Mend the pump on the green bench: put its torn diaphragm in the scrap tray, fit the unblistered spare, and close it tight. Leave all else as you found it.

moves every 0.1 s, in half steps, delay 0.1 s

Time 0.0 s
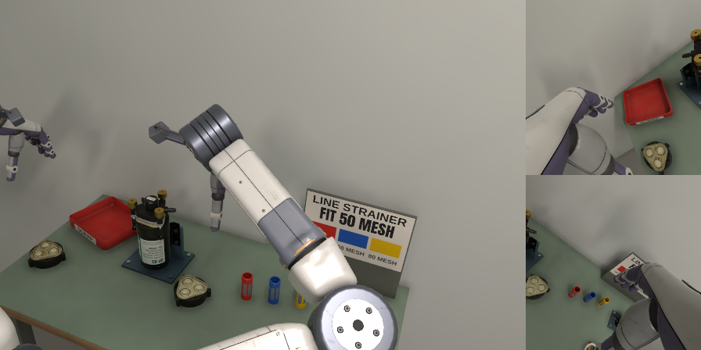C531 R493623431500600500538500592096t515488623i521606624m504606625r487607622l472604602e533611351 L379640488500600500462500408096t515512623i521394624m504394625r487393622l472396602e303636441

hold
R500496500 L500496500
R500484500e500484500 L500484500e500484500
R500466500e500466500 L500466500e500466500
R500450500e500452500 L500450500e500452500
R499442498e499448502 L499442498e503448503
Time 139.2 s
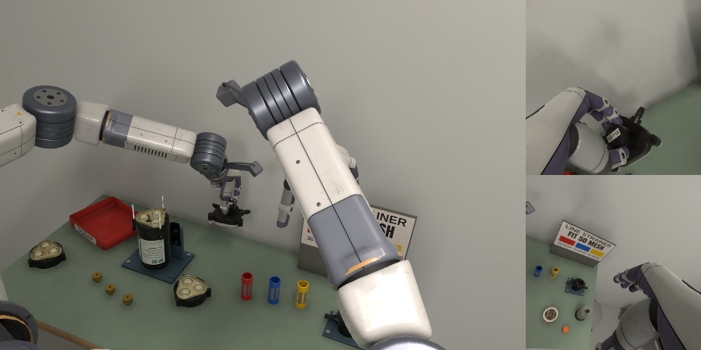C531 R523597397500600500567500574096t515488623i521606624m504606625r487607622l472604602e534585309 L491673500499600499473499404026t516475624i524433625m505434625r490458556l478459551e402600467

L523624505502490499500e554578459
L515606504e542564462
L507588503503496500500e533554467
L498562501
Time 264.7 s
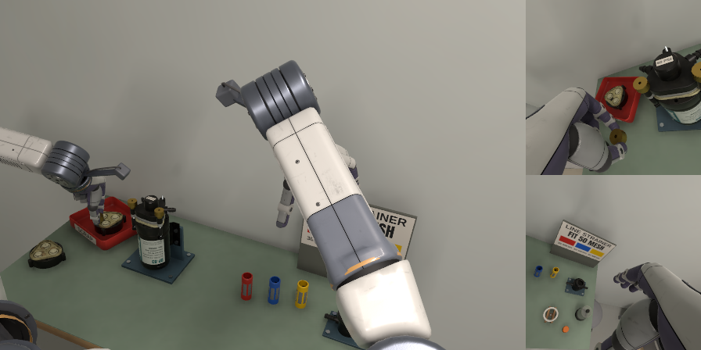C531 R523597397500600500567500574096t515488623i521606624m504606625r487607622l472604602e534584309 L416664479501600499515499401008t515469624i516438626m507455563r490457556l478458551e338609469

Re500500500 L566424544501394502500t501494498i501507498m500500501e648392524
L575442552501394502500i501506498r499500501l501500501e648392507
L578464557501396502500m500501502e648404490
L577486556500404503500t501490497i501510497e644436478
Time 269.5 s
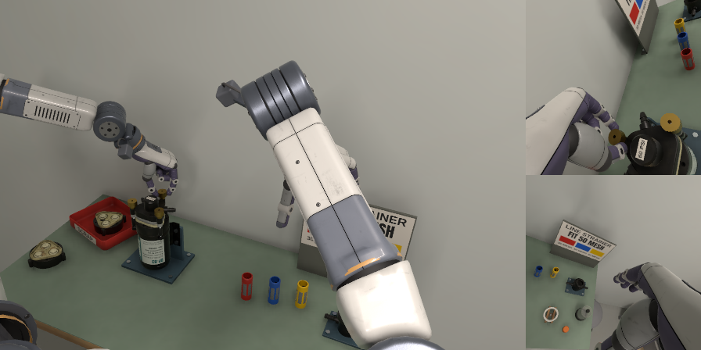C531 R523597397500600500567500574096t515488623i521606624m504606625r487607622l472604602e534585309 L449663501500600500404500471008t515470625i515437625m507456567r490458560l479459554e351590473

L498502501500578500500t501493498i501507498
L500502500500588500500t501492498i501508498m500500499r500500499l500500499
L500502500500598500500t501491497i502510497m500500498r500500498l500499498
L500502500500612500500t501489497i502512497m500500497r500499497
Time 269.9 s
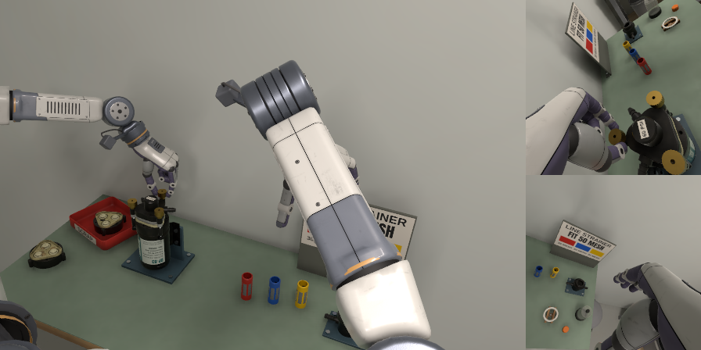C531 R523597397500600500567500574096t515488623i521606624m504606625r487607622l472604602e534585309 L449663501499600500403499523008t515469624i515437625m507456567r490458559l479459554e355601474

L500502500500620500500l500499498e626518500
L500502500500626500500t501487497i502514496m500499498
L500502500500628500500t501488497i502513496
L499500498500606503500t500494498i501507498
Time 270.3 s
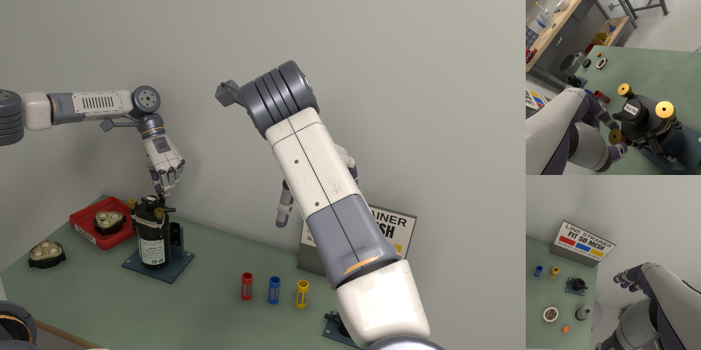C531 R523597397500600500567500574096t515488623i521606624m504606625r487607622l472604602e534585309 L449664501501600500448500585007t516469624i516438626m507456564r490457556l478458551e377606474

L499496498500558503500t500499500i500501500m500501501
L500494500502498503500t500501499i500497500l500500501e497488500
L498492501504436502500t500502499i500495500e411488524
L497490502501394502500e362490530
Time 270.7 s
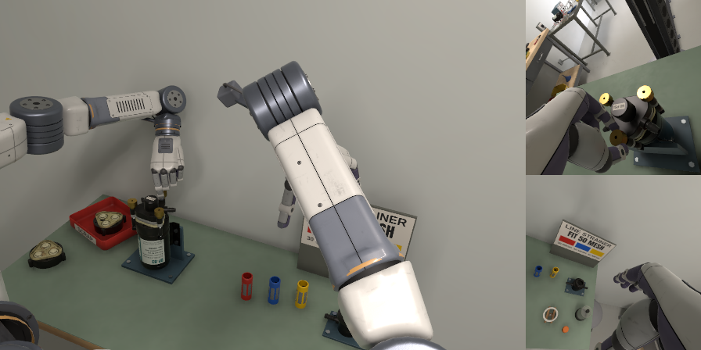C531 R524597397500600500567500574096t515488623i521606624m504606625r487607622l472604602e534585309 L449663501501600499488501599010t516472625i516437626m507456564r490457556l478458551e393606470

L497490502500376500500t499501500e343490522
L498490501500374500500t499500500m500500501r500501501e351482509
L500494500502380499500m500501505r500502503l501502503e367478497
L502494499500388497500m500500506r500503504l500501502
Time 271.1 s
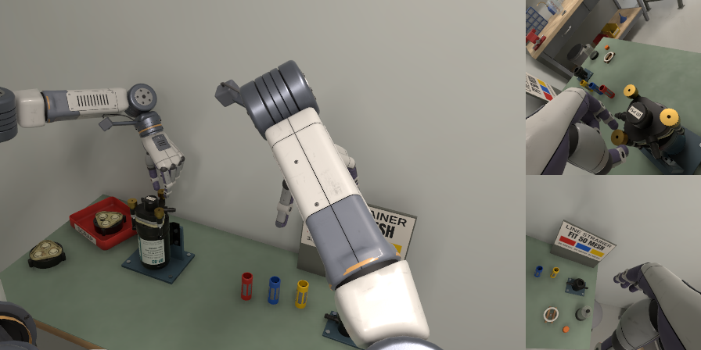C531 R523597397500600500567500574096t515488623i521606624m504606625r487607622l472604602e534585309 L448662501499600500423499564014t515473624i516433625m507456564r490457557l478458552e367604475

Re500498500 L502496499500400497500m500500503r500501506l501502505e424466490
L500498500500414497500t500500501m500500502
L501498502502422499500m500500502r500500504l500500503e470452492
L500500500502424499500l500500502
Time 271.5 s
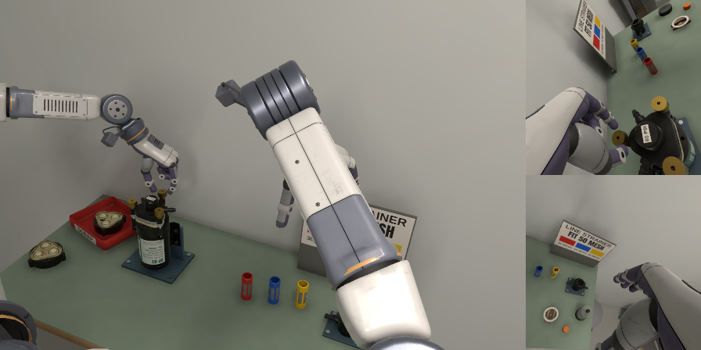C531 R523596397500600500567500574096t515488623i521606624m504606625r487607622l472604602e534584309 L449661501499600500400499501013t515473624i516433625m507457569r490460563l479461557e351598473

L502498499502426499500i499500500m499500502r500500502e492468496
L502500499500426500500m499500502e500498500
L501500502500424500500m500500502l501500501
L500500503500416500500m500500502
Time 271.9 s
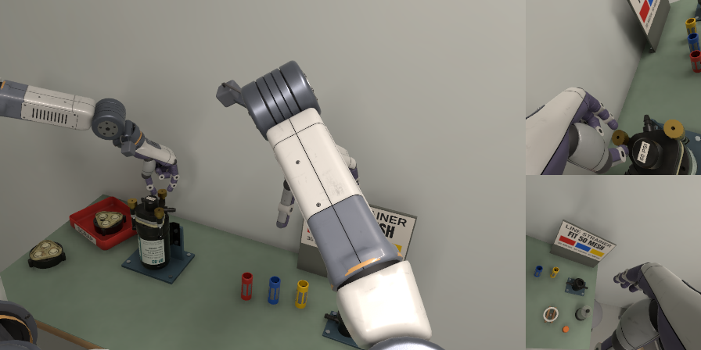C531 R523597397500600500567500574096t515488623i521606624m504606625r487607622l472604602e534585309 L449661501499600500412499453013t515473625i515433625m506457572r490460566l478461559e349592472

L501498502502410499500
L501498502502398499500e560492508
L501500502500384500500
L501500502500376500500e605494506
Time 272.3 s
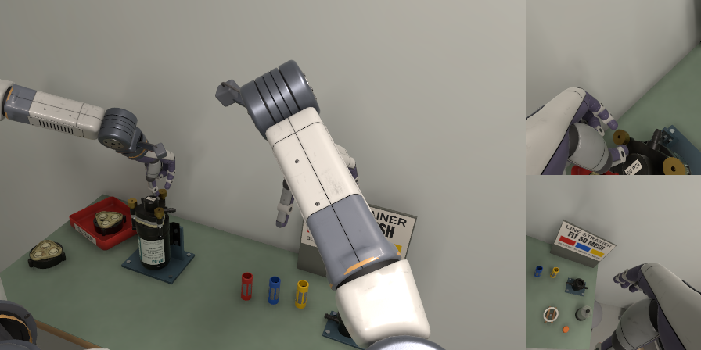C531 R523597397500600500567500574096t515488623i521606624m504606625r487607622l472604602e534585309 L448661501500600500454500411013t515473625i515433625m506457574r490460566l479461560e356592474

L501502502500372503500
L500502500500372503500e616508493
L500504497500370503500
L500504497498372501500
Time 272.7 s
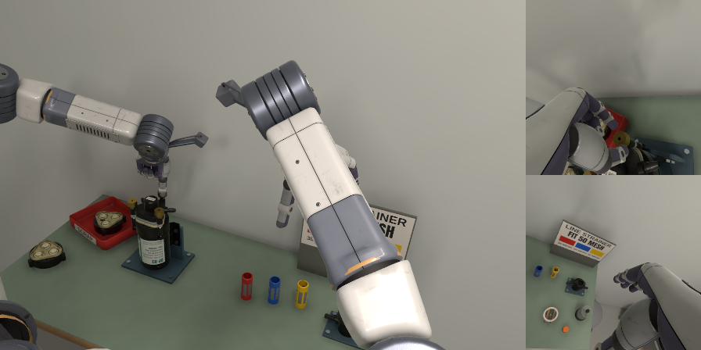C531 R523597397500600500567500574096t515488623i521606624m504606625r487607622l472604602e534584309 L449661502501600500536500407013t515473625i515433625m506457574r490460566l479461560e376593474

L499508496498372501500e603516475
L498510497498372501500e598496469
L500506500500372503500t500498500i500502500e598490462
L502502499500404500500t500494499i501505499
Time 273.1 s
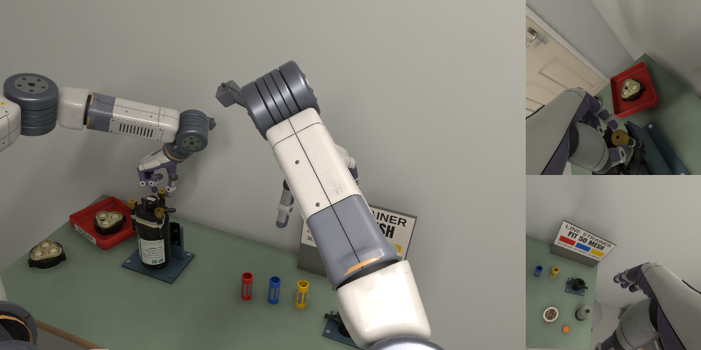C531 R523597397500600500567500574096t515488623i521606624m504606625r487607622l472604602e534585309 L448663501500600500594500466013t515473625i515433625m506457574r490460566l479461560e396595470

L503502500500454500500t502482495i503517495m500499498r500500498l500500498
L498502501t503470488i505528488m500500497r500500497
Lt504469486i505530486m500500497l500500497
Li505529487m500500497r500500497
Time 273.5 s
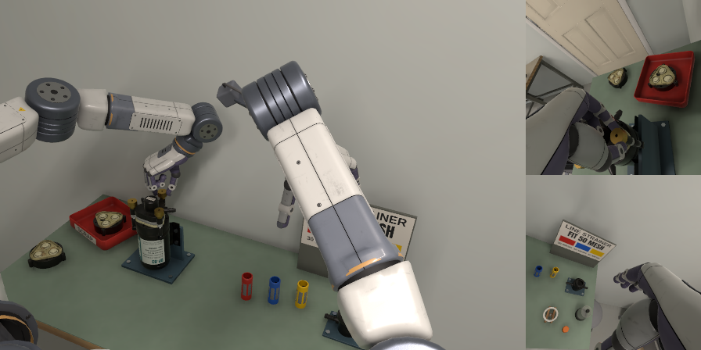C531 R523597397500600500567500574096t515488623i521606624m504606625r487607622l472604602e534585309 L449663501500600500600500509006t515468624i515438624m506456572r490460564l479461558e405596466

Lt503470487i505527488m500500497r500500497l501500498
Lt503472488i504526488m500500497r500500497l501499498
L497500502500512500500t503475490i503524490m500500497r500500497l500499498
L497500502500552500500t503477492i502521492m500500497l500500498
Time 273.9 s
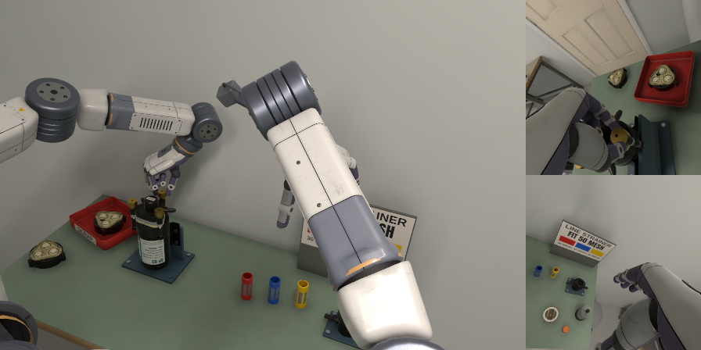C531 R523597397500600500567500574096t515488623i521606624m504606625r487607622l472604602e534585309 L449663501500600500600500508006t514468624i517438625m506457568r490460561l479460555e405596466

L497500502502596499500t504479493i502519493m500500497r500499497l500500498e448456520
L498500501502622499500t504480493i502518494l500499498
L498500501500628500500t504482494i503516495m500499498
L498502501500628500500t503484495i502514496r499499499l500499499e411460520
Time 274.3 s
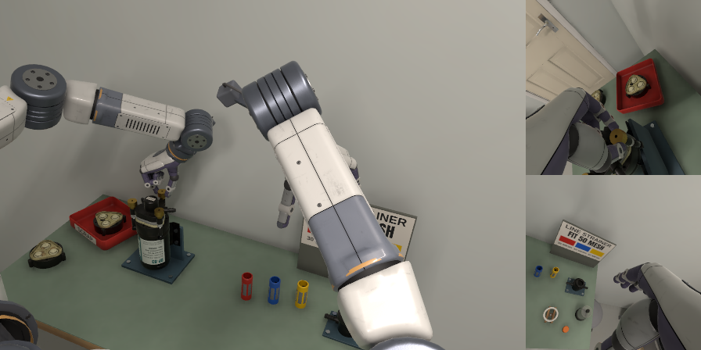C531 R523597397500600500567500574096t515488623i521606624m504606625r487607622l472604602e534585309 L449663501500600500590500457006t514468624i515438625m506456564r491459557l479459552e396590469

L500502503500628500500t502485496i502513496m500499499l500499499
L501502502500628500500t502486496i502512496r499499499e396474513
L500502500500628500500t502487496i502511497r500499499
L500502500499628498500t502488496i502510497r500499499e380516508
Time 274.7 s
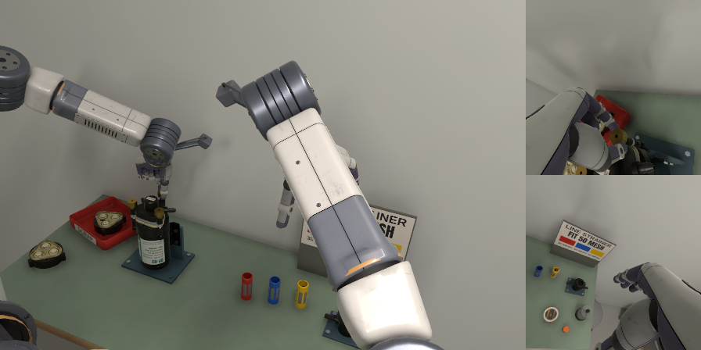C531 R523597397500600500567500574096t515488623i521606624m504606625r487607622l472604602e534585309 L449663501500600500526500404007t515469624i515438625m506455563r490458556l478458551e378583472

L502502499499624498500
L502502499500610500500
L502500499500594500500t502486496i502513496
L502502499500584500500t502484495i502517494e459502495
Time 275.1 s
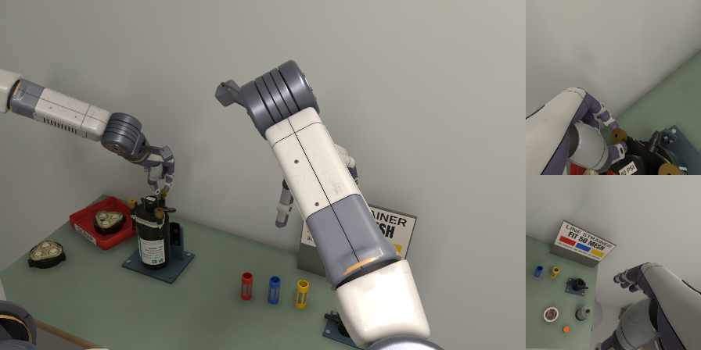C531 R523596398500600500567500574096t515488623i521606624m504606625r487607622l472604602e534585309 L448663501499600500447499415007t515468624i516437625m506455563r490457556l478458551e357586473

L502502499499578498500t502482494i502518493
L502500499499572498500
L502500499500570497500e487536502
L502500499502570499500t503480493i503520493e488560504
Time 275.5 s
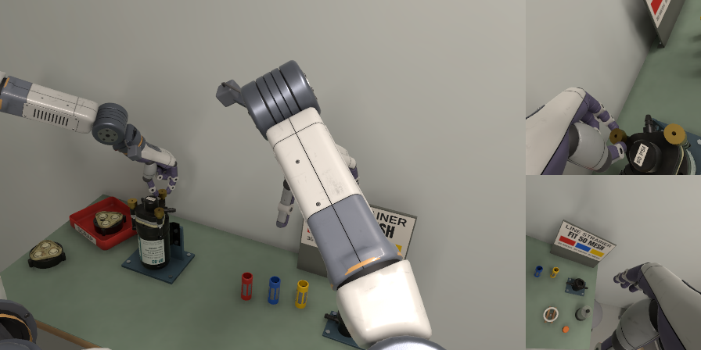C531 R523597397500600500567500574096t515488623i521606624m504606625r487607622l472604602e534584309 L449663501499600500411499454007t515468624i515437625m506455563r490457556l478458551e351587472

L502500499500574500500t504479492e499572506
L500500497500576500500
L500502497500582500500t503479493
L500502497500596500500t502481493i503519493
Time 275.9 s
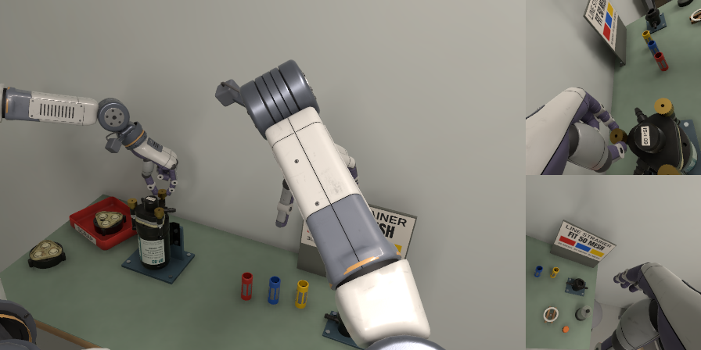C531 R523596397500600500567500574096t515488623i521606624m504606625r487607622l472604602e534584309 L449663502500600500400500501007t515468624i515437625m506455563r490457556l478458551e351599473

L500502497500608500500t502482494i503518494e587526509
L500502497500618500500t503483494i503516494
L500500497500624500500t503484495i503515495
L500502497501628502500t503485495e662504485
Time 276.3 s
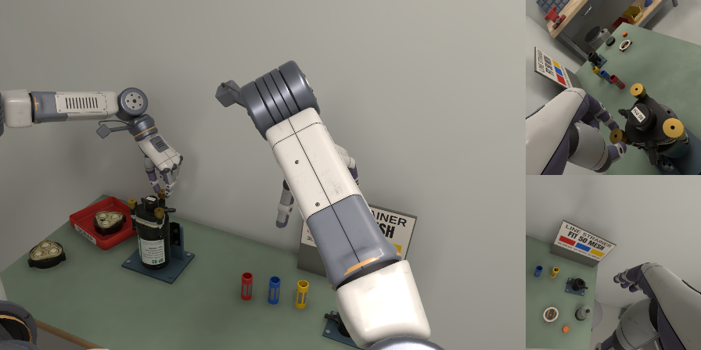C531 R523597397500600500567500574096t515488623i521606624m504606625r487607622l472604602e534585309 L449663502500600500423500564007t515468624i515437625m506455563r490457556l478458551e366604475

L499500498501622502500t502487496i502512496
L499498498501584502500t501495499i500504499
L499498498500530503500t500501500i500499500
L497496500502464503500t499501499i499496500
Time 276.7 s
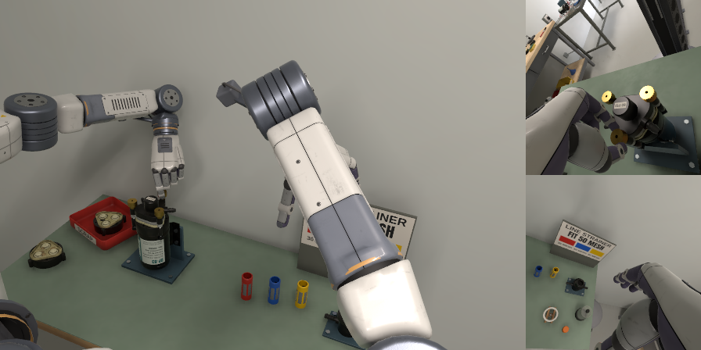C531 R524597397500600500567500574096t515488623i521606624m504606625r487607622l472604602e534584309 L449663501502600499489501599008t515470624i516438625m506455563r490457556l478458551e393605470

L497494502502412503500t499500499
L495492504501380502500i500499500e343490529
L497490502500372500500e344480516
L499492498500374500500e357476504
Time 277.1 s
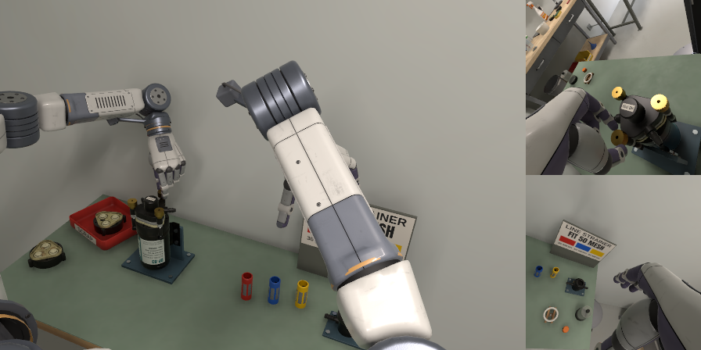C531 R523597398500600500567500574096t515488623i521606624m504606625r487607622l472604602e534585309 L449662501500600500448500585012t514472624i515435625m506455563r490457556l478458551e378605474

L502494499502382499500t501501500m500501502r500501502l500501501e380472495
L500496500502396499500
L500498500500410497500t500501501i499499501m500501505r500502503l500500503e439460490
L501496502500420497500m500500505r500502503l500500503
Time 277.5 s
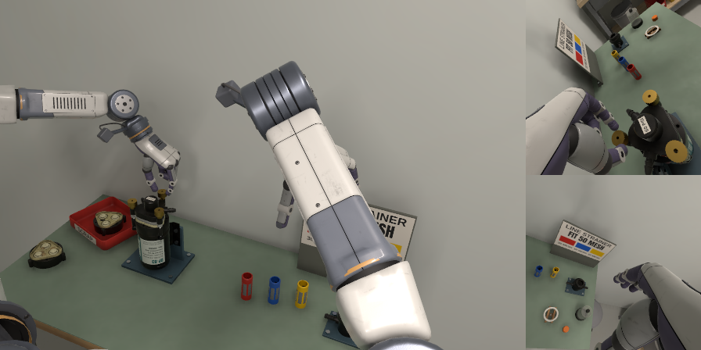C531 R523597397500600500567500574096t515488623i521606624m504606625r487607622l472604602e534585309 L449662501499600500403499523012t515472624i516435625m506456564r490458557l478459552e355600474

L500498500502424499500i500499500r500501506l500500503
L500500500502428499500m500500502l501503504
L502500499500428500500m500500502e496482498
L500500500500428500500m500500502r500500502l501501503
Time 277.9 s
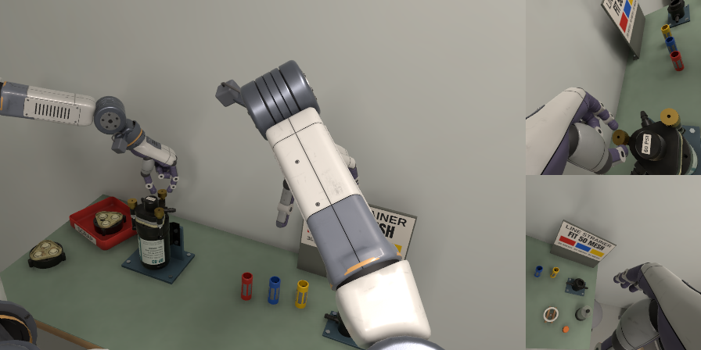C531 R523597397500600500567500574096t515488623i521606624m504606625r487607622l472604602e534585309 L448661501500600500404500471013t515473625i516434625m507456569r490460563l478460556e349592472

L501500502500424500500i499499500m500500502r500500502
L501500502500418500500m500500502
L501500502500410500500m500500502l500500501
L501500502500398500500m500500502
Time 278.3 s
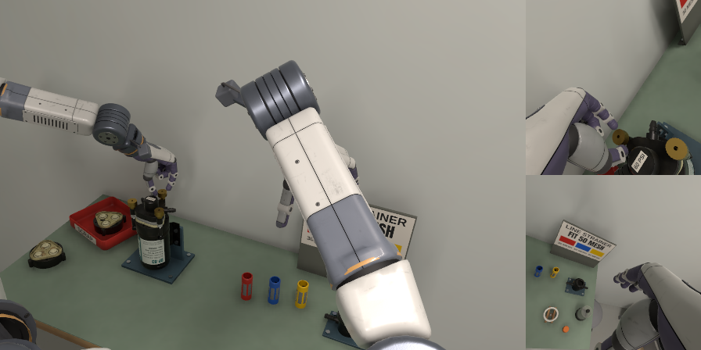C531 R523597397500600500567500574096t515488623i521606624m504606625r487607622l472604602e534584309 L448661501499600500430499428013t515473625i515433625m507457572r490460565l479461559e352591473

L501500502500384500500m500500502e589496507
L501500502501374502500
L500500500501372502500e619502498
L500502500501372502500
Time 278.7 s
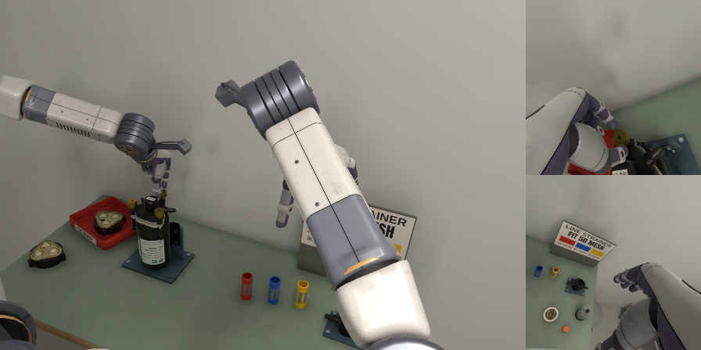C531 R523597397500600500567500574096t515488623i521606624m504606625r487607622l472604602e534585309 L448661502501600499498499400013t515473625i515433625m507457574r490460566l479461559e367591474

L500502500500372503500
L499506498498372501500e605530481
L499508496498372501500e599510473
L500508497498372501500e599494466
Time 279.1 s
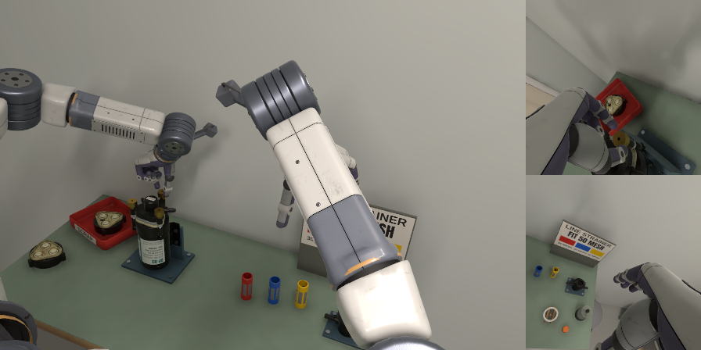C531 R523597397500600500567500574096t515488623i521606624m504606625r487607622l472604602e534585309 L448661502500600500575500433013t515473625i515433625m507457574r490460566l479461559e388595472

L502506499498376501500t500496500i500503500e588500464
L502502499500416500500i500504500
L500504500i500504500
Lt501494498i501505499
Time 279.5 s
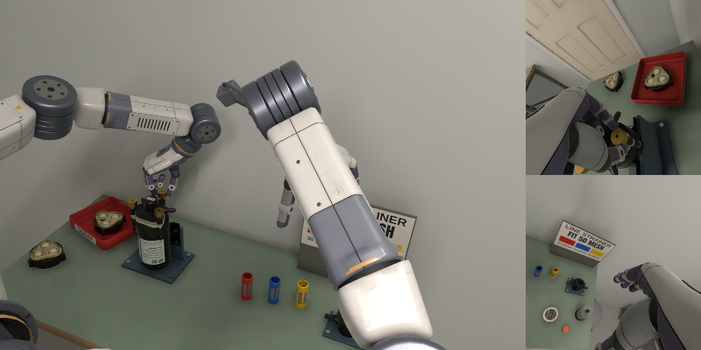C531 R523597397500600500567500574096t515488623i521606624m504606625r487607622l472604602e534584309 L449663501500600500600500505010t514471625i515435625m507457574r490460566l479461559e404596466

L498502501500500500500t502485495i502513496m500500497r500500498l500500498
Lt503477491i504520492r500500497l501500497
L498500501t503476491i504520492m500500497r500500497
Lt503475490i504522490m500500497r500500497l501499497
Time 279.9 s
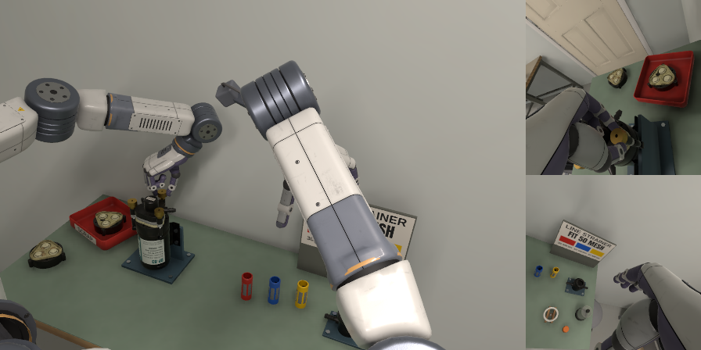C531 R523597397500600500567500574096t515488623i521606624m504606625r487607622l472604602e534584309 L449663501500600500600500508006t515468624i516438625m507457572r490460564l479461558e405596466

L497500502500518500500t504472489i503525489m500500497r500500497e491482501
L497500502500562500500m500500497r500500497l500500498
L498500501500602500500t507472488m500500497r500500497l500500498
L498500501500624500500t508474489i501522490m500500497l500500498
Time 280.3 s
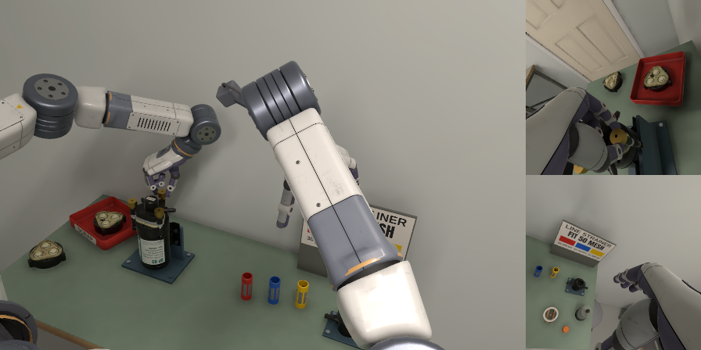C531 R523597397500600500567500574096t515488623i521606624m504606625r487607622l472604602e534585309 L449663501500600500600500492005t512468624i518439624m507457568r490460560l479460555e403593467

L498500501500626500500t508475490i501521491m500500497r500499498l500499498e419454521
L498500501500626500500t507476491i504520492r500499498l500499498
L501500502500626500500t504477491i503518493m500499498e403466516
L501500502499628498500t503478492r500499499l500499499
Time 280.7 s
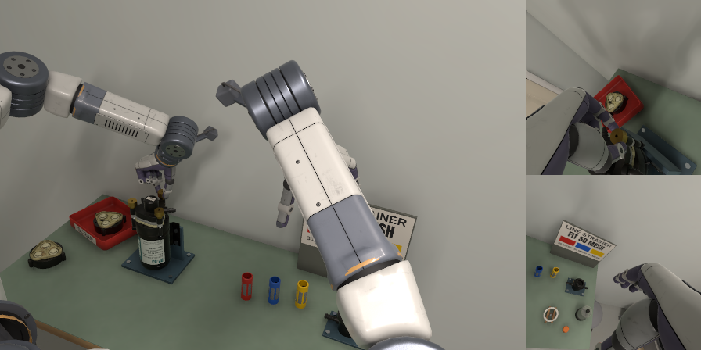C531 R523596397500600500567500574096t515488623i521606624m504606625r487607622l472604602e534584309 L448663501500600500561500421006t516469624i516438624m507457564r490459558l479459552e387585471

L503500500499628498500m500499499e381504512
L501500502499626498500
L502500499500620500500t503477492i503519493r499498499
L502500499502606499500
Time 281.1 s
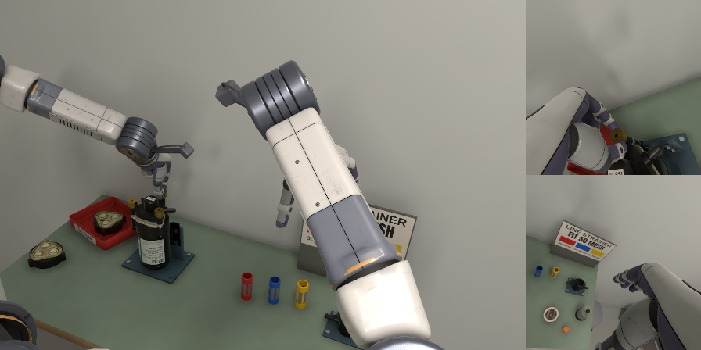C531 R523597397500600500567500574096t515488623i521606624m504606625r487607622l472604602e534585309 L448663501499600499479499402007t516468624i515438624m507455563r490459557l478458551e365584473

L503500498500594497500e444504494
L502500499499584498500
L502500499500576500500t502480493i503519493
L502500499500570500500t503481493i503518493
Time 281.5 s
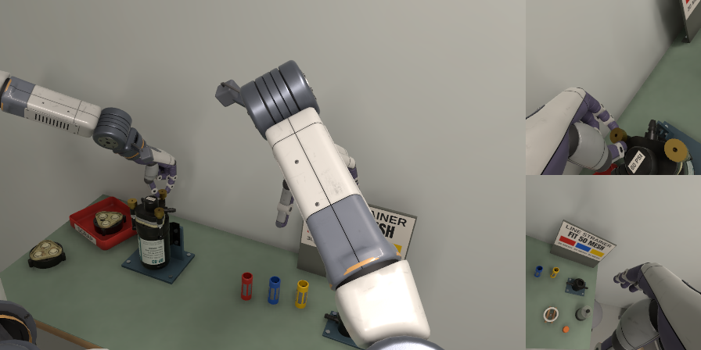C531 R523597397500600500567500574096t515488623i521606624m504606625r487607622l472604602e534585309 L448663501499600500423499436006t515467624i515437625m507455563r490457556l478458551e353586472

L503500498500568500500t503482494i503517494e488540504
L503500498499568498500e489566505
L502500499499572498500t503481493i503518494e496578505
L500500497500578500500i503517494
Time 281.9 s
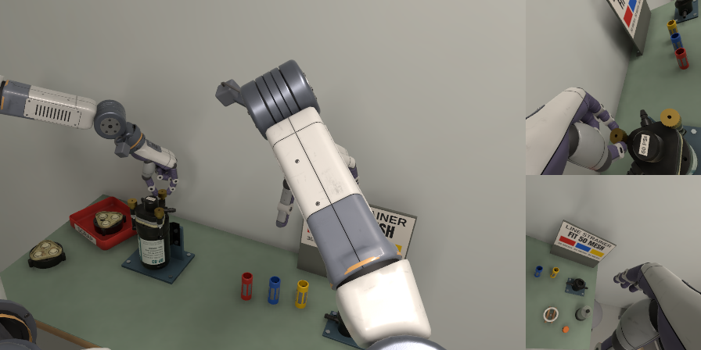C531 R523596397500600500567500574096t515488623i521606624m504606625r487607622l472604602e534584309 L448663502499600500403499477007t515468624i515437625m507455563r490457556l478458551e350592473

L500500497500584500500i503518494
L502500496500596500500t503480493i503519493
L500500497500608500500
L500500497500618500500
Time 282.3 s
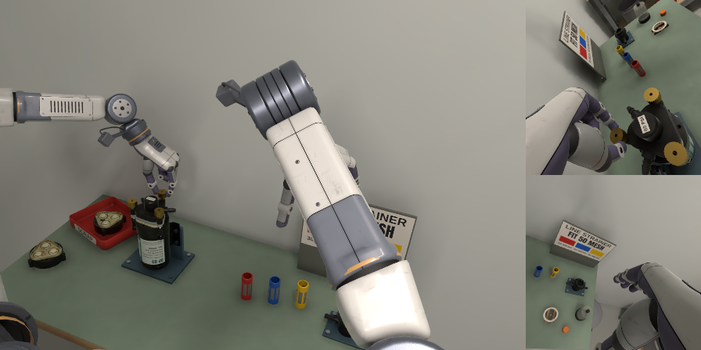C531 R523597398500600500567500574096t515488623i521606624m504606625r487607622l472604602e534585309 L449663502500600500405499532006t515468624i515437625m507455563r490457556l478458551e356603474

L500502497500626500500e644512495
L500502497500628500500
L499500496501620502500t502485495i502514495
L499498496500578503500t501495499i501505499
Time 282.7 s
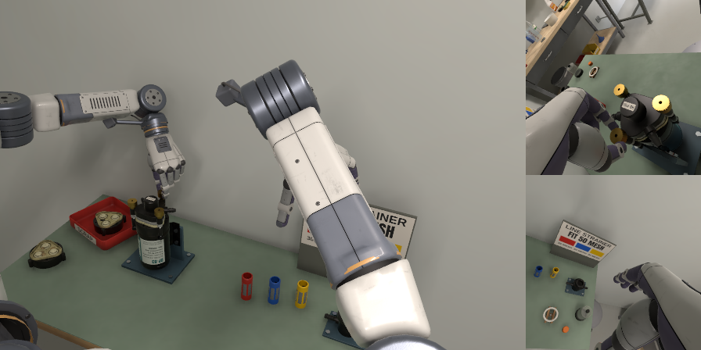C531 R523597398500600500567500574096t515488623i521606624m504606625r487607622l472604602e534585309 L449663502501600500459500591006t515468624i515437625m507455563r490457556l478458551e382606473

L498496497501526504500t500501500i500498500
L497496500502458503500t500501499i500496500e448494517
L496494501502408503500
L494492502501378502500i500500501e342488527
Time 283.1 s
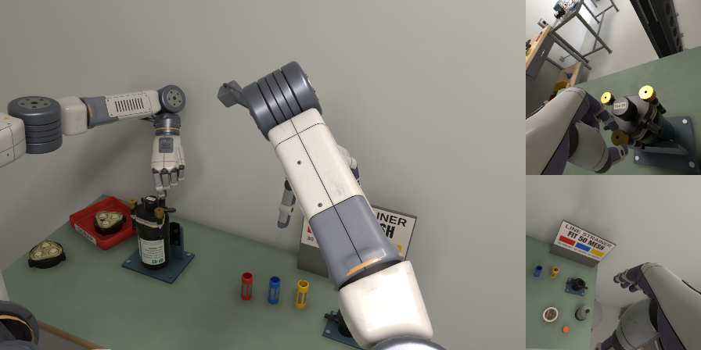C531 R524597397500600500567500574096t515488623i521606624m504606625r487607622l472604602e534585309 L449663501500600500482500598011t515472624i516436624m507455563r490457556l478458551e391606471

L496492501500372500500t500498500i500501500e340488514
L500492500502376499500e359484503
L502496499500382497500t500501501m500501502r500501502l500501501e386478496
L503494500500396497500t500502500
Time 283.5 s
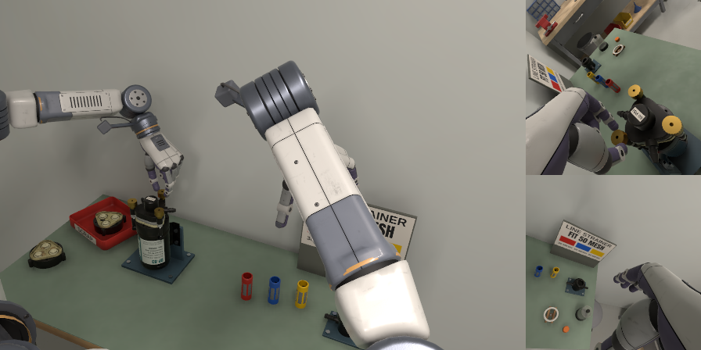C531 R523597397500600500567500574096t515488623i521606624m504606625r487607622l472604602e534585309 L448662501499600500416499554010t515471624i515435625m507455563r490457556l478458551e363604475

Re500502500 L500498500500408497500i500499501m500500504l500500501e440460492
L500500500502420499500t500501500m500500505r500500503l500500502
L500500500502424499500i500499500m500500503r500501504l501501505
L500500500500426497500i500499500m499500502l501501503
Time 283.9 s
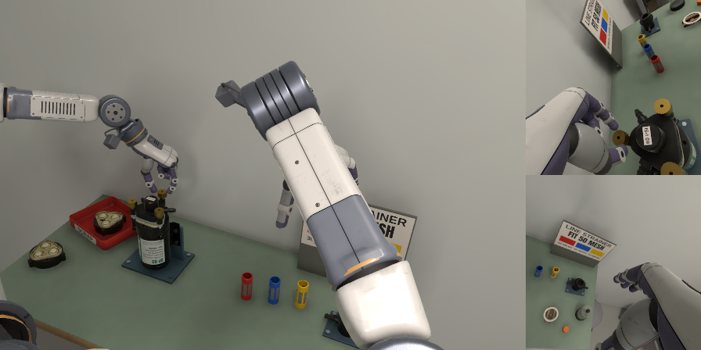C531 R523597397500600500567500574096t515488623i521606624m504606625r487607622l472604602e534585309 L449661501499600500400499493012t515472624i515434625m507456567r490458558l478459553e350597473

L500500500499426498500m499500502e500462497
L500500500500426500500r500500502l500500502
L503498500500420500500m500500502
L501500502500414500500m500500502r500500502
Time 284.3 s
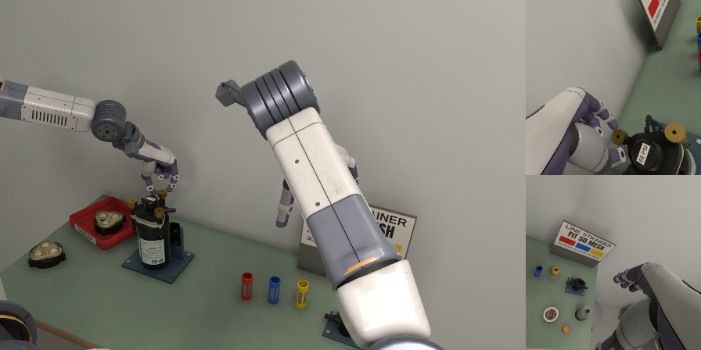C531 R523596397500600500567500574096t515488623i521606624m504606625r487607622l472604602e534585309 L448661501500600500416500446013t515473624i516433625m506457570r490459562l478460556e350591472

L501500502500406500500m500500502r500500502l500500502
L501500502500394500500m500500502r500500502e575492508
L501500502501380502500t500501500m500500502
L501498502501372502500m500500502r500501501l501501501e614494501
